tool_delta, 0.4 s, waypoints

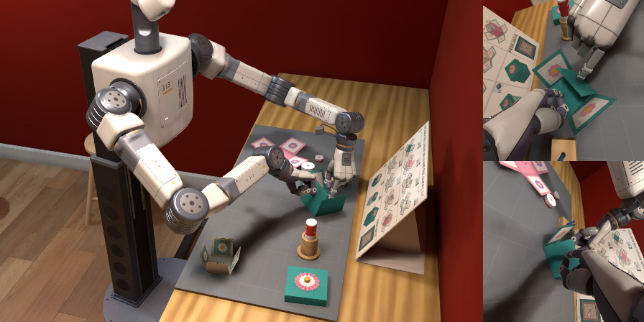R 200 1058 1359, 28 92 -29, 70 1 71, 0, tips 33 78 95, 28 110 121, 6 40 64, -10 38 58, -22 37 54. L 296 1079 1490, -28 91 32, -16 -37 92, 0, tips 33 -78 94, 28 -111 122, 5 -40 64, -10 -38 58, -22 -37 55. Base. Camera 1123, 0 55 83, 100 -1 0

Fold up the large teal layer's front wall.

R508459475500500500500t500500500i501500500m500500500r500500500l501500500 L497506493497500499500t500500500i498500500m500500500r500501500l500500500 B500500500
